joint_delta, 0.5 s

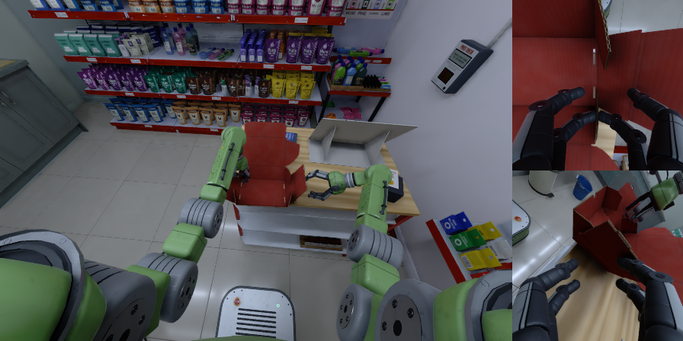R joints 24 8 53 27 97 -125 -23, 563 -199 957, 13 81 -58, 63 38 68, 55, tips 18 -35 146, 18 36 147, -18 36 147, -18 -36 147. L joints -8 18 43 40 45 -126 -37, 602 128 935, 0 0 -100, -1 100 0, 61, tips 18 51 147, 18 -27 146, -18 -7 141, -18 7 141. Torso joints 786. Base. Head 5 52. Camera 110 5 1626, 62 5 -79, 8 -100 0

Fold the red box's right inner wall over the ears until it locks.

R440573425526506503229501t500500500i500501499m500500500r500500500 L488423519559506492517501t500500500i500500500m500512494r500488494 T496 B500500500
